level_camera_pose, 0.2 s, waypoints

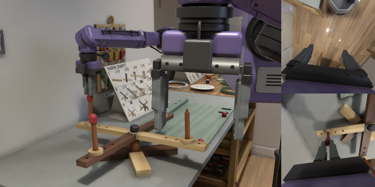R -199 274 1131, 0 100 0, 85 0 -53, 14. L 78 136 381, 0 100 0, 95 0 -32, 94. Base. Camera 490, 0 24 97, 100 0 0
R450569533500600500585500447014 L520534345500600500595500468094 B500500500

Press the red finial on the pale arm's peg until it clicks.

R451572533500600500585500447014 L519534345
